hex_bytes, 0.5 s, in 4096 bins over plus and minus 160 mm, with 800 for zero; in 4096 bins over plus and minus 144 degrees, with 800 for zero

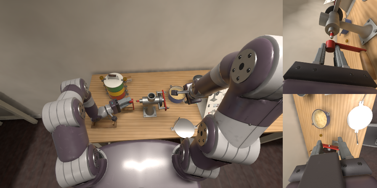R 246 565 368, 8 91 41, 21 38 -90, 48. L -78 691 417, 89 2 47, 1 100 -7, 27. Base. Head -3 56. Camera 861, 0 83 56, 100 0 0

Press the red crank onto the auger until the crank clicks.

8008008008008008007DD87C8148BF8017F27FEFF7800800800800800
